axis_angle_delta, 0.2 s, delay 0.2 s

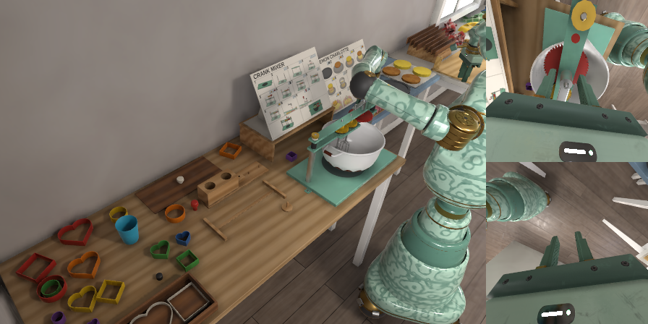R 256 -420 1118, -1 2 -100, 70 -71 -1, 31. L 465 53 1086, 0 1 -100, -100 2 0, 42. Base. Camera -189 1387 1943, 55 -53 -65, -69 -72 0

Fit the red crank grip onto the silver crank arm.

right position: 0.0 0.0 0.0
left position: 0.6 0.7 4.7; rotation: -0.18 -0.32 -0.93 0.2
base: 0.0 0.0 0.0
